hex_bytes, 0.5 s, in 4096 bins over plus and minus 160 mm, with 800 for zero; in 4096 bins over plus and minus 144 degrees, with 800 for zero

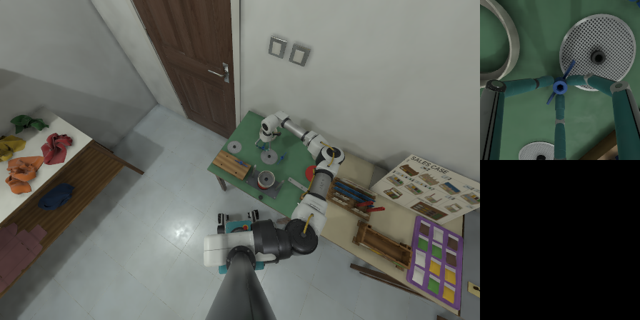R 165 1041 544, 0 100 0, -41 0 -91, 23, tips 0 -17 200, 15 9 200, -17 9 199. Base. Camera 1080, 0 92 39, 100 0 0

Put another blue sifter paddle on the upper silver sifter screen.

81C84771F7FF7FF7E4FC78008977CA73A7887B78B37937C3800800800
